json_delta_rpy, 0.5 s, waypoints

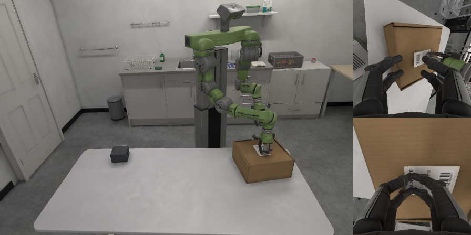R 523 -45 157, 4 -2 -100, -93 37 -4, 0, tips 19 -4 146, 18 6 146, -18 7 146, -18 -3 146. L 371 72 257, 53 -21 -82, 75 -34 57, 40, tips 18 28 147, 18 -28 146, -18 -28 146, -18 28 147. Base. Camera 1342 -1084 1102, -78 40 -47, 48 87 -6

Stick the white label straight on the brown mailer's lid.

{"right": {"position": {"x": -27.1, "y": 11.4, "z": 7.7}, "rotation": {"roll": 0.3, "pitch": 0.3, "yaw": 0.0}, "thumb": {"thumb_x": 0.0, "thumb_y": 16.7, "thumb_z": -8.4}, "index": {"index_x": 0.0, "index_y": -24.4, "index_z": -13.6}, "middle": {"middle_x": 0.0, "middle_y": -23.0, "middle_z": -12.2}, "ring": {"ring_x": 0.0, "ring_y": 22.6, "ring_z": -13.3}}, "left": {"position": {"x": 0.8, "y": 0.1, "z": -0.4}, "thumb": {"thumb_x": 0.0, "thumb_y": 0.3, "thumb_z": 0.0}, "index": {"index_x": 0.0, "index_y": -0.1, "index_z": -0.1}, "middle": {"middle_x": 0.0, "middle_y": -0.1, "middle_z": -0.1}, "ring": {"ring_x": 0.0, "ring_y": 0.3, "ring_z": 0.1}}, "base": {"forward": 0.0, "left": -0.1, "turn_left": 0.0}}
